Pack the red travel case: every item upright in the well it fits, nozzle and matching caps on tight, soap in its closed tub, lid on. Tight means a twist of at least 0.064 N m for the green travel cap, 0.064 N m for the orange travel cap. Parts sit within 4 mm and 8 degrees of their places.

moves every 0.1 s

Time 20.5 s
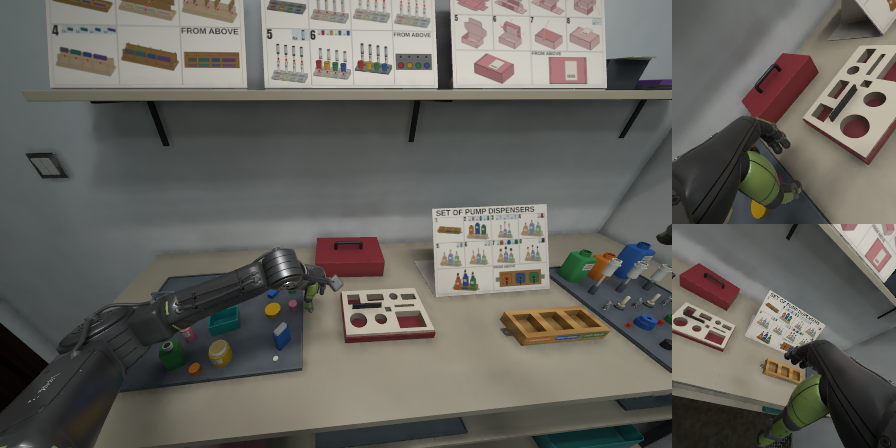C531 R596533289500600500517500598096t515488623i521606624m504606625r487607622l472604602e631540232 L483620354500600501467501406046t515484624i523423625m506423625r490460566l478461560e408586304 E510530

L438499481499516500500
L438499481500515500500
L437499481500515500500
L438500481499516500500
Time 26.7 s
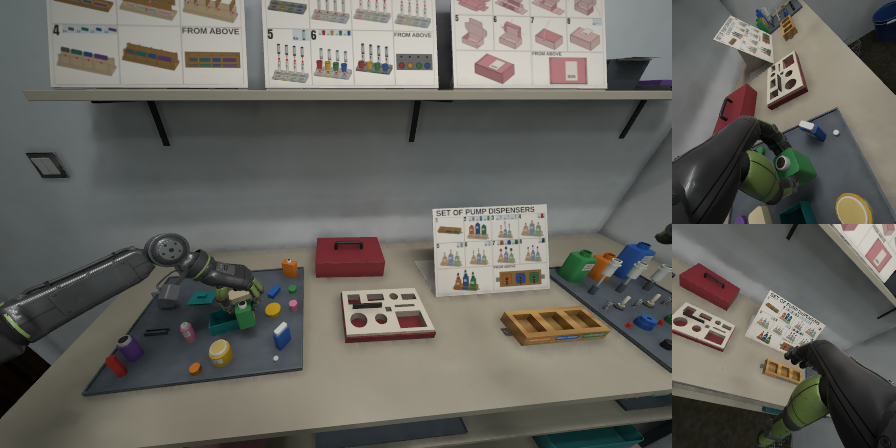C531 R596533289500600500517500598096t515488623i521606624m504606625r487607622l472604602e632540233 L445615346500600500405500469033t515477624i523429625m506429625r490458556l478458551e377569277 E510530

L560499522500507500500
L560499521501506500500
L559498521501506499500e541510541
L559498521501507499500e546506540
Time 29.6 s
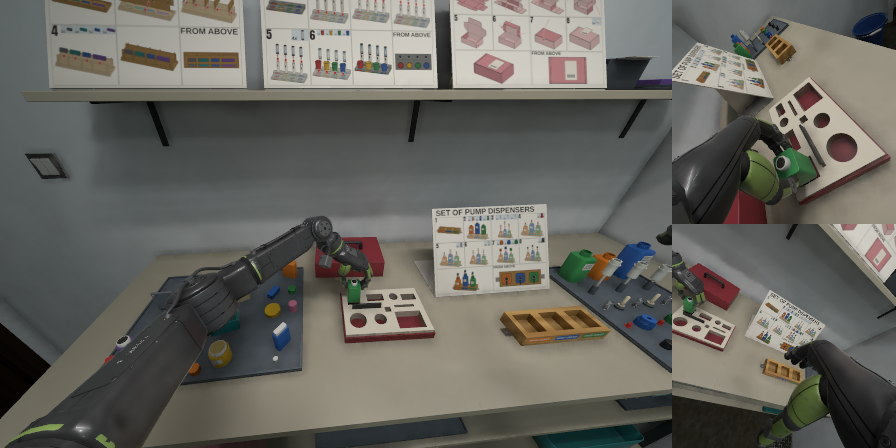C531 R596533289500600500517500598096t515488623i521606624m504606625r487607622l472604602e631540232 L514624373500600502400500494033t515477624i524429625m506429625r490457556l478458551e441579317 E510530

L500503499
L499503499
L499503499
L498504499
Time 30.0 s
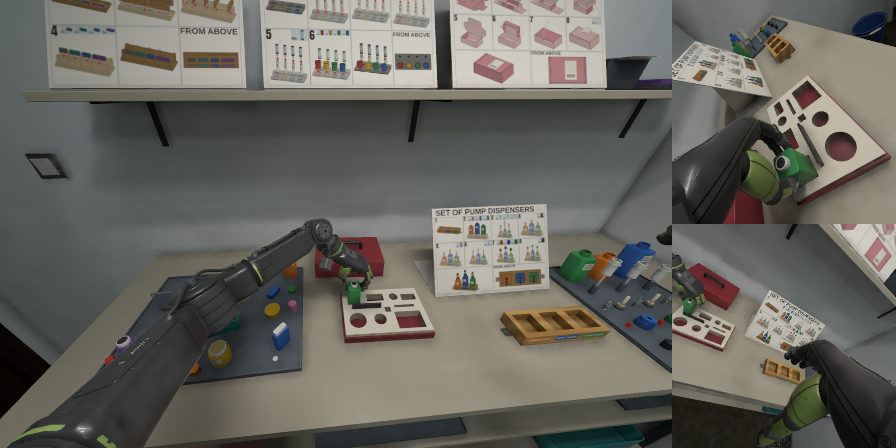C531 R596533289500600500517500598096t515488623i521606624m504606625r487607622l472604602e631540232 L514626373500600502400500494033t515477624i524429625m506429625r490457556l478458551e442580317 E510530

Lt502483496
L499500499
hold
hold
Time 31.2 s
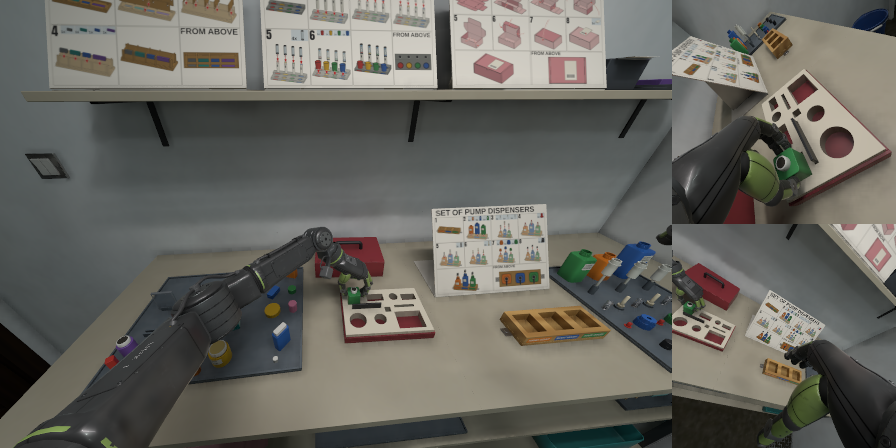C531 R596533289500600500517500598096t515488623i521606624m504606625r487607622l472604602e631540232 L514632373500600502400500494038t515480624i524427625m506427625r490457556l478458551e442583316 E510530

L499499499
Lm500498500r500501502l500501501
Lr500500504l501503503
Lr500501504l501502505
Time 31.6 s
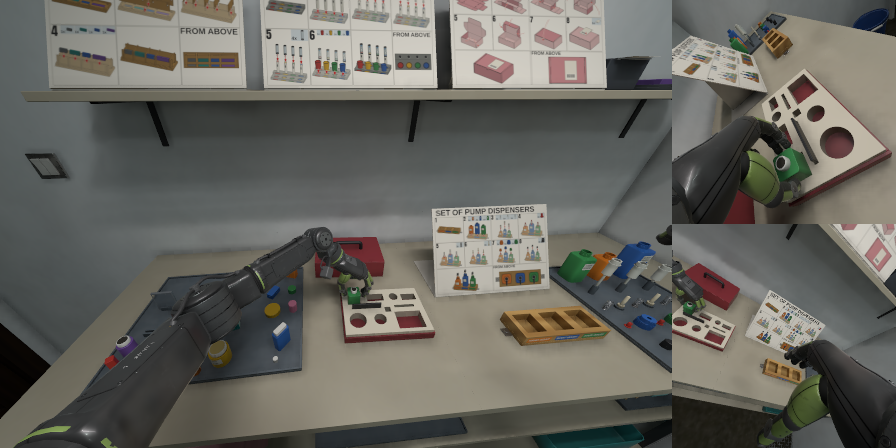C531 R596533289500600500517500598096t515488623i521606624m504606625r487607622l472604602e631540232 L514632373500600502400500493043t515482624i524424625m506424625r490458559l479461553e442583316 E510530

Lr500503504
Lr500502504l500500502
Lr500501505l500500502
hold
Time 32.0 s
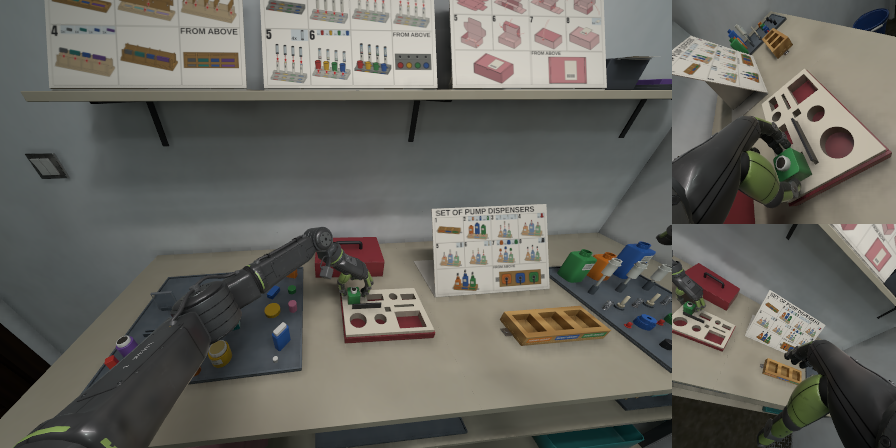C531 R596533289500600500517500598096t515488623i521606624m504606625r487607622l472604602e631540232 L514632373500600502400500493043t515482624i524424625m506424625r490460564l479461556e442583316 E510530

L498498499l500500502
L498491499l500500502
L498483499
L497479501500499500500l501500501
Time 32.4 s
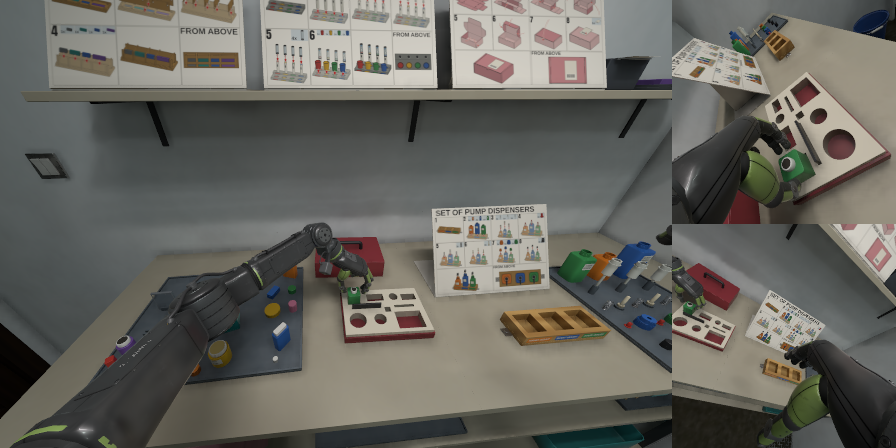C531 R596533289500600500517500598096t515488623i521606624m504606625r487607622l472604602e631540232 L514628373500600502400500493043t515482624i524424625m506424625r490460566l478461559e442581316 E510530

L492479503500496500500
L479482511500487499500e482490502
L466485519500479499500t500496500i500504500m500505500
L456490525499473500500
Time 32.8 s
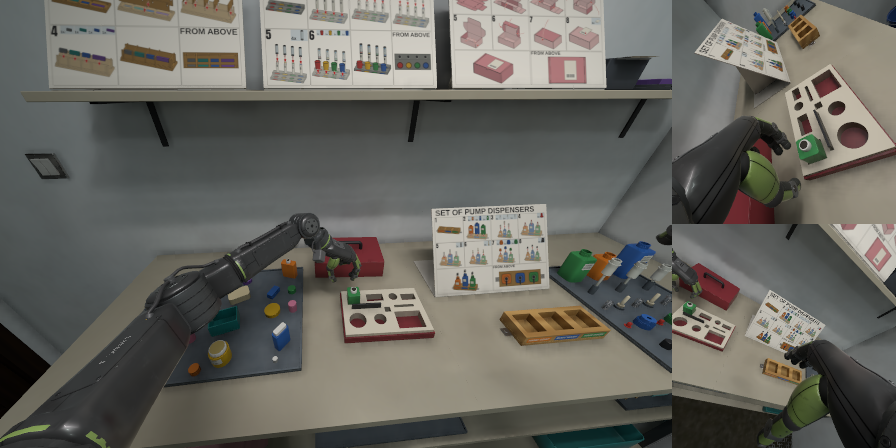C531 R596533289500600500517500598096t515488623i521606624m504606625r487607622l472604602e631540232 L504621380500600502404500470039t515480624i524426625m506427625r490460566l479461559e434578316 E510530

L451494527499470500500t500499500i500500501m500501500
L450496528500469499500t500495499i499502500m500502499r500500499
L451498528500469499500t500499500i500502500m500501500r500500501
L451499528500469500500t500495499i500503499m500503499r500500499
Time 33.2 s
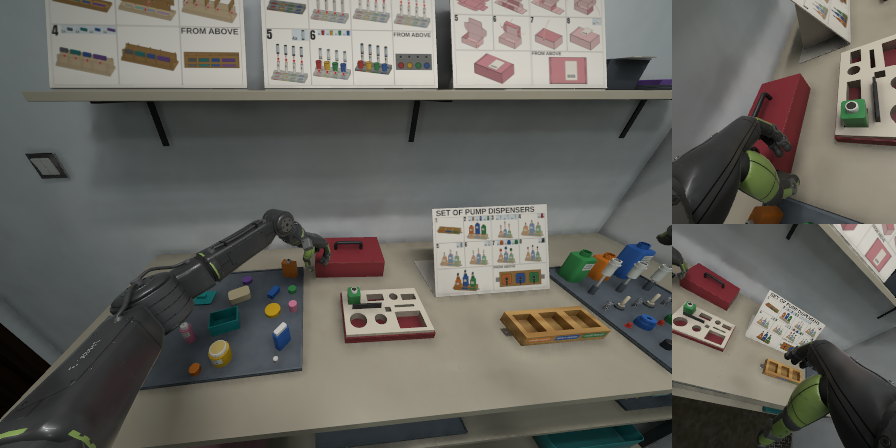C531 R596533289500600500517500598096t515488623i521606624m504606625r487607622l472604602e631541232 L483620393500600500429500430033t515477624i524429625m506429625r490460566l479461559e423576314 E510530

L451500529500469500500t500502500i500499500m500499500r500500501e489491498
L452502528500469500500t500495500i500503500m500502500r500500499
L453504526500471500500t500502501i500499501m500499501r500500501
L463507521500476500500t500496500i500502500m500502500r500500499
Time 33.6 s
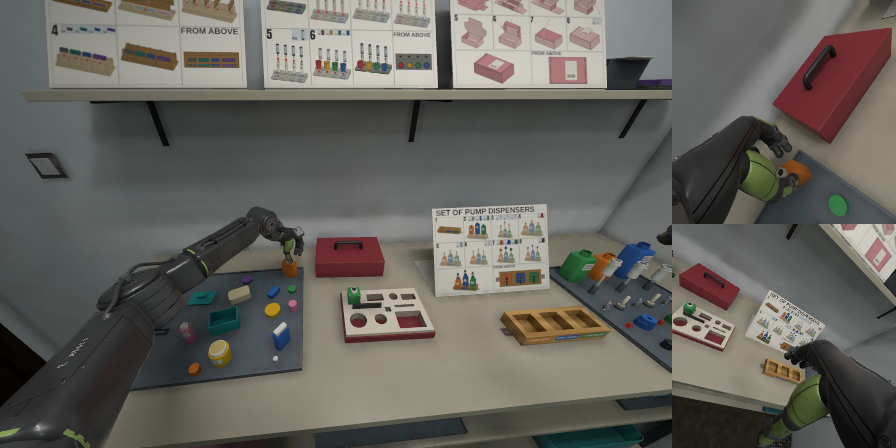C531 R596533289500600500517500598096t515488623i521606624m504606625r487607622l472604602e631540232 L462622405500600500466500406031t515475624i524429625m506430625r490460566l479461559e420573314 E510530

L474509514500483500500t500503500i500499500m500499500r499500500
L487507506500492500500t500502500
L496502501
L500499499501500500500
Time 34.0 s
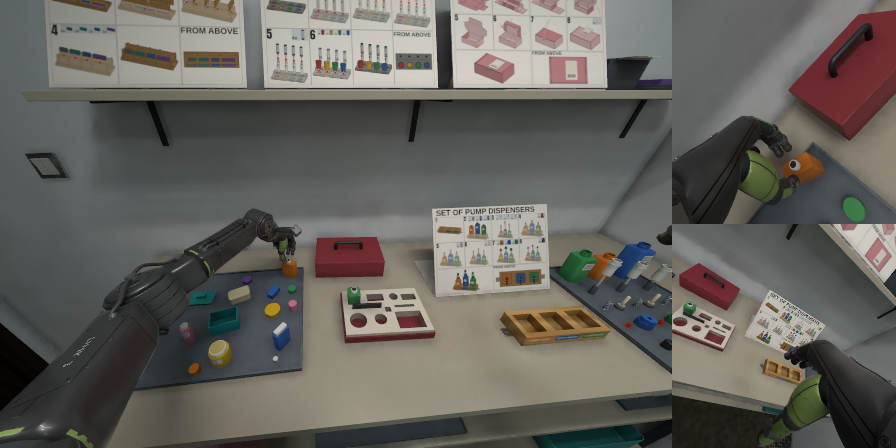C531 R596533289500600500517500598096t515488623i521606624m504606625r487607622l472604602e631540232 L457624408501600499477500403033t515477624i524429625m506429625r490460566l479461559e421574314 E510530

Lr501500500
hold
L499501499
L500508499500501500500
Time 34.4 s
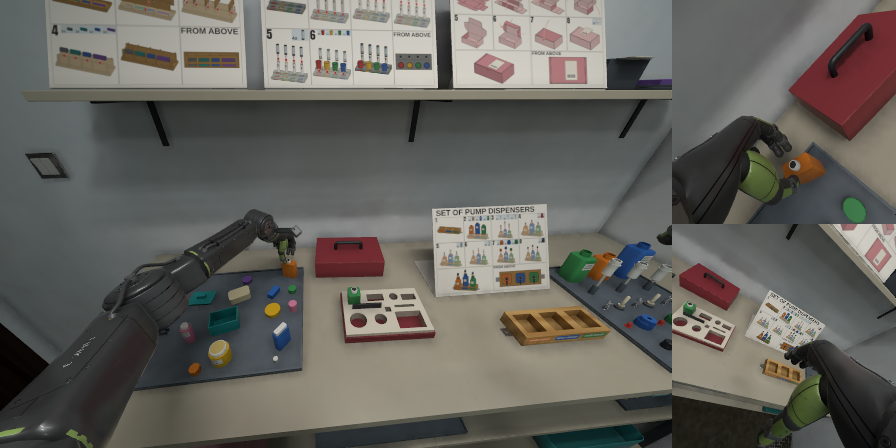C531 R596533289500600500517500598096t515488623i521606624m504606625r487607622l472604602e631540232 L457624408500600500477500403033t515477624i524429625m506429625r490460566l479461559e421574314 E510530

L501516498500503501500
L500517498500503501500
L500513499500502500500
L500506499
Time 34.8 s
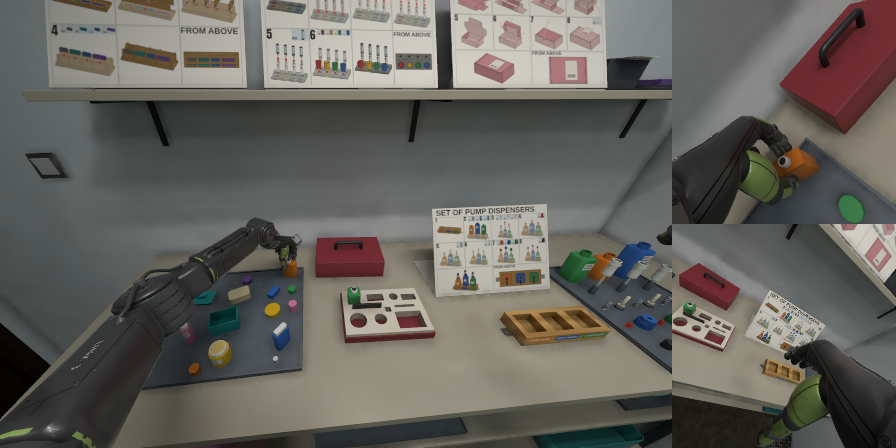C531 R596533289500600500517500598096t515488623i521606624m504606625r487607622l472604602e631540232 L458631408500600500474500404033t515477624i524429625m506429625r491460566l479461559e423577314 E510530

hold
hold
Lt500496500i500505500m500504500
hold
Li500505500m500504500
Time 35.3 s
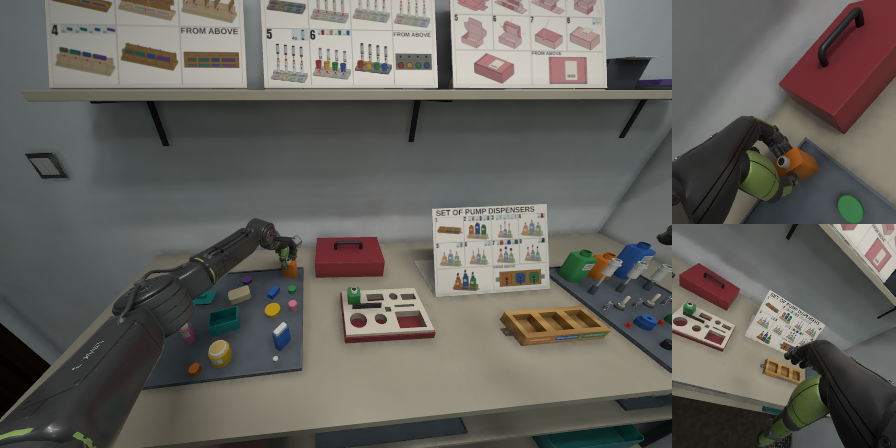C531 R596533289500600500517500598096t515488623i521606624m504606625r487607622l472604602e631540232 L458632408500600500473500404026t515474624i524433625m506432625r491460566l479461559e423577314 E510530

Lt500497500i500505500m500504500
Li500505500m500504500
Lt500502500i500499500m500505500
Lt500496499i499502499m500501499
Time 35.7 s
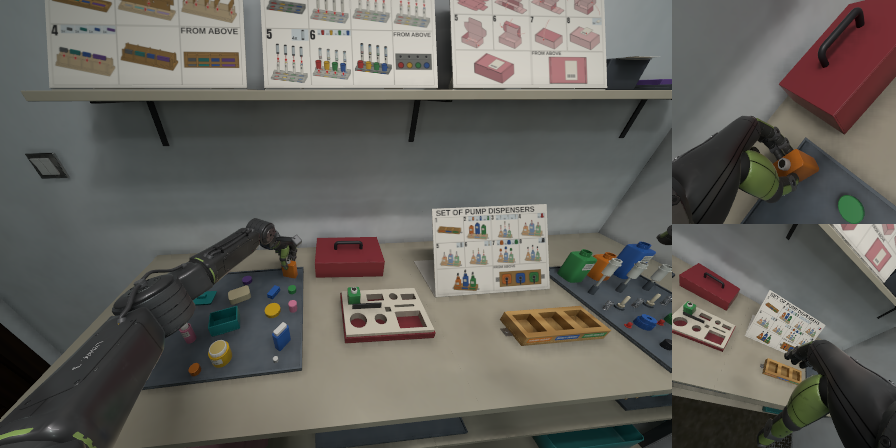C531 R596533289500600500517500598096t515488623i521606624m504606625r487607622l472604602e631540232 L458632408500600500473500404024t515475624i524435626m506436625r491460566l479461559e423577314 E510530

Lt501488497i499505498m500503498r499500498l500500498
Lt501481495i499509497m500506497r500500497
Lt501482495i499510497r500500497l501500497
Lm499508497r500500497
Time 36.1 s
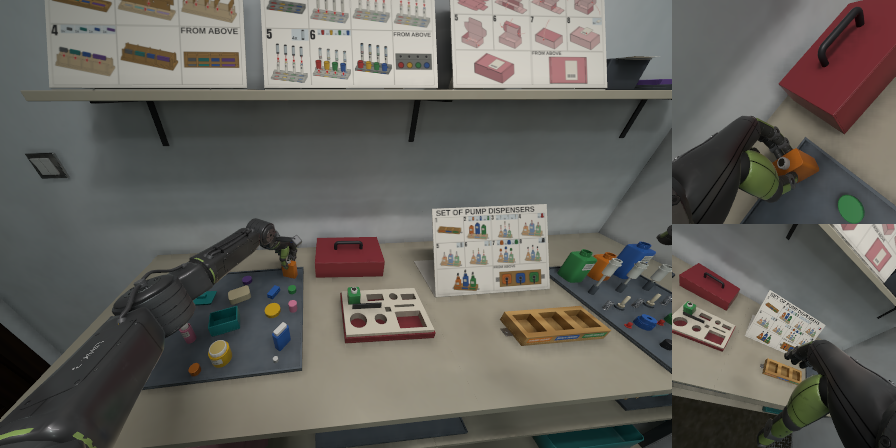C531 R596533289500600500517500598096t515488623i521606624m504606625r487607622l472604602e631540232 L458632408500600500473500404021t515472624i524436625m507435625r490460563l479461556e423577314 E510530

Lr500500497l501499498
Lr500500497l500500498
Lt502483495r500500497l500500498
hold
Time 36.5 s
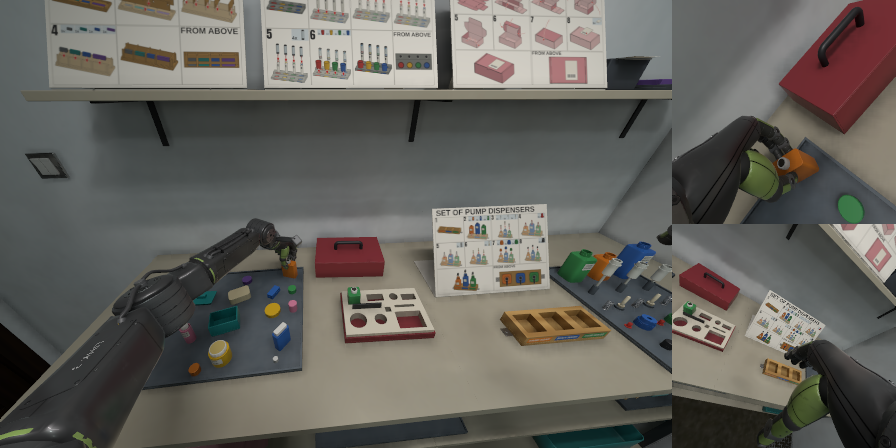C531 R596533289500600500517500598096t515488623i521606624m504606625r487607622l472604602e631540232 L458632408500600500473500404021t515472624i524436625m506436625r491460559l479461554e423577314 E510530

L500497498r500499497l500499498
L501485498
L504470497
L514458493500498500500r499499499l500499499
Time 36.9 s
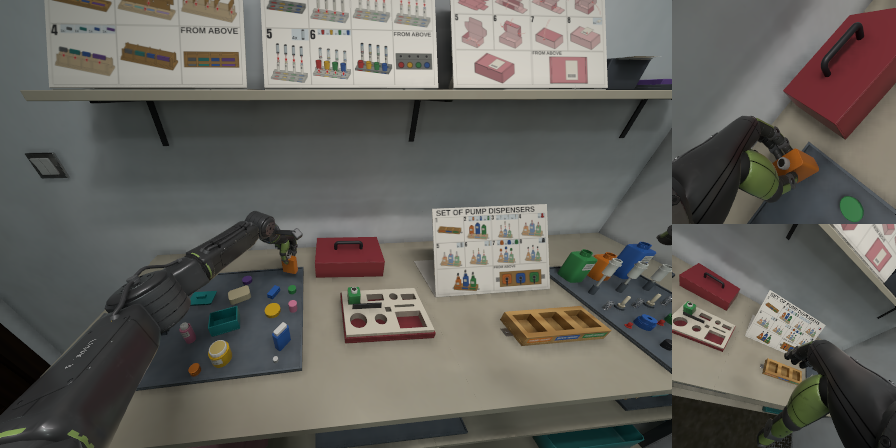C531 R596533289500600500517500598096t515488623i521606624m504606625r487607622l472604602e631540232 L459624407500600500474500403021t515472624i524436625m506436625r491459557l479460552e422575314 E510530

L525454488500497500500
L536461483499495500500e505482505
L545471479499494500500r500498499l500499499e511484506
L551481477499494500500
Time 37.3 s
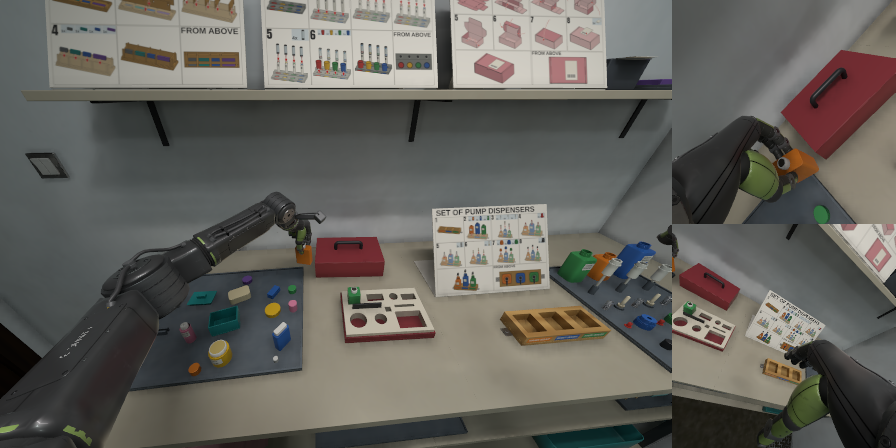C531 R596533289500600500517500598096t515488623i521606624m504606625r487607622l472604602e631541232 L476609400500600500482499402021t515472624i524436625m506436625r490458556l478458551e423568316 E510530

L554488477499493500500
L554495476499493500500
L555498475499493500500
L554500475499493501500
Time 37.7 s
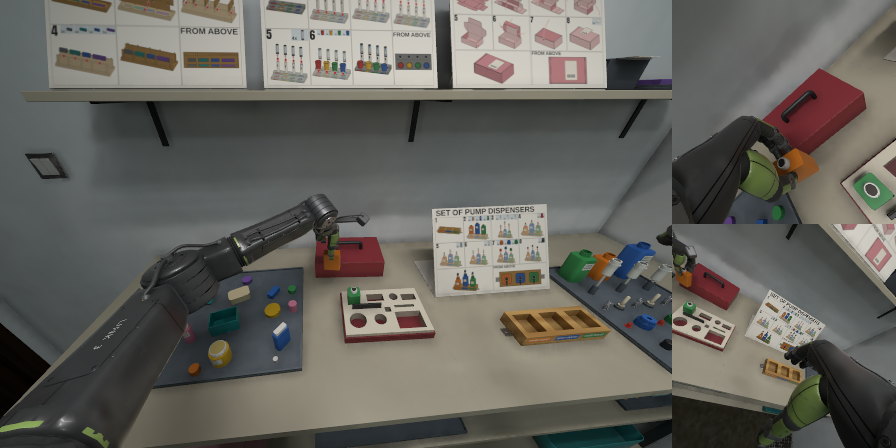C531 R596533289500600500517500598096t515488623i521606624m504606625r487607622l472604602e631541232 L500607389499600498492498400021t515472624i524436625m506436625r490457556l478458551e435567319 E510530

L553501476499493501500e542498503
L553505476499493500500e545498501
L551509476499493500500e547501498
L545518478500494500500e543507495
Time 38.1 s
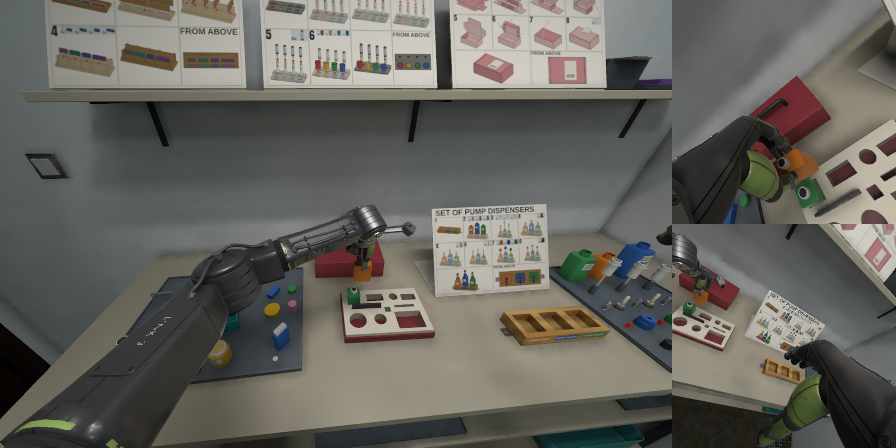C531 R596533289500600500517500598096t515488623i521606624m504606625r487607622l472604602e631540232 L523611379499600497503497400021t515472624i524436625m506436625r490457556l478458551e454567319 E510530

L536527483500495500500e537513492
L520528490e523514493
L506525495e510511496
L499514499
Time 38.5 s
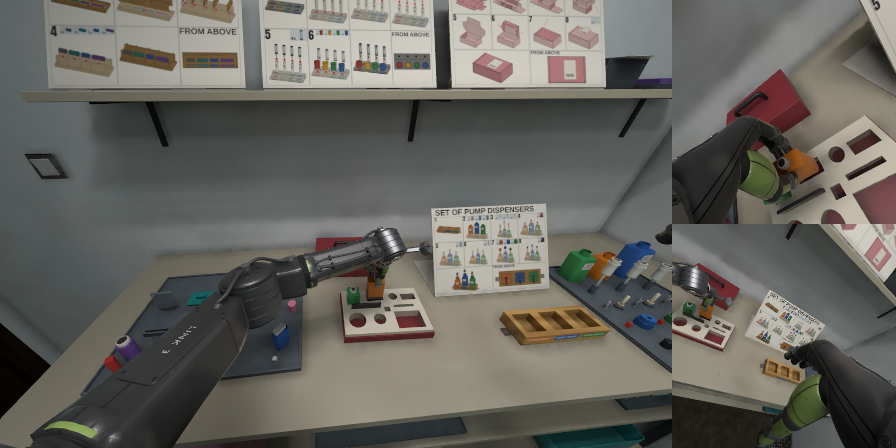C531 R595533289500600500517500598096t515488623i521606624m504606625r487607622l472604602e630540232 L531622376499600497507497400021t515472624i524436625m506436625r490457556l478458551e463572317 E510530

L498503499
hold
hold
L500501499
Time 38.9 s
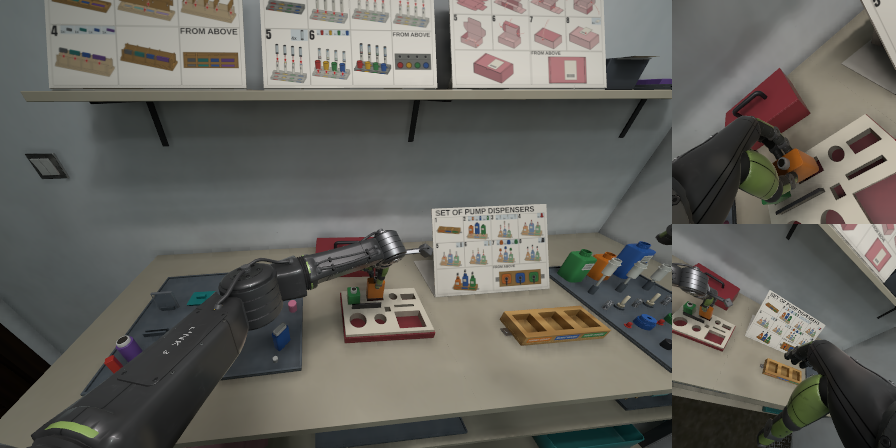C531 R596533289500600500517500598096t515488623i521606624m504606625r487607622l472604602e631540232 L531623376499600497506497400021t515472624i524436625m506436625r490457556l478458551e464573317 E510530

L500503499500500499500
L500504499
L499503500
L499503499
